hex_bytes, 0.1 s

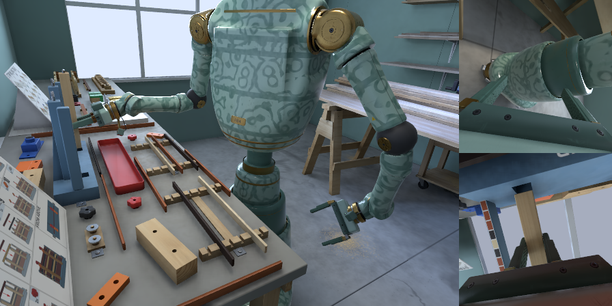R -534 321 953, -84 26 -48, 50 1 -87, 30. L 352 629 830, -75 62 24, -23 -58 78, 110. Base. Camera 1258, 2 39 92, 100 -4 0

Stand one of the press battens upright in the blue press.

81C801809800800800FFF800800800800800800000800800800
